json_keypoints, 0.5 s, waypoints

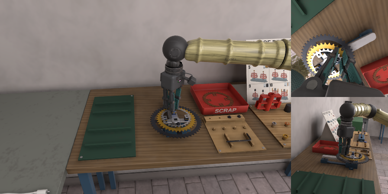R 732 -28 93, 1 1 -100, 53 -85 0, 15. Camera 119 229 558, 81 -20 -55, -25 -97 -2
{"arm": {"points": [730.9, -29.2, 212.6, 722.4, -13.5, 92.7, 740.7, -43.1, 92.6]}}

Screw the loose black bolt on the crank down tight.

{"arm": {"points": [732.4, -35.0, 211.5, 732.3, -24.4, 91.6, 734.2, -44.3, 91.5]}}
